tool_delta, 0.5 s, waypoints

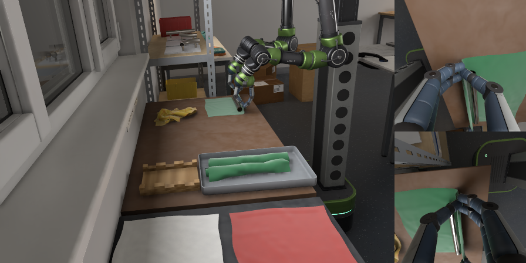R 173 523 1764, 0 100 0, 100 0 7, 0, tips 0 -5 145, 12 4 146, -12 3 147. L 184 524 1525, 0 100 0, -98 0 20, 0, tips 0 7 144, 12 0 146, -12 -2 145. Base. Camera 1370, -3 39 92, 100 7 0

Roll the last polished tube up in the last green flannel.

R501499500500500500500t500529481i500477487m500476486 L500501500t500473483i500522487m500520488 B500500500
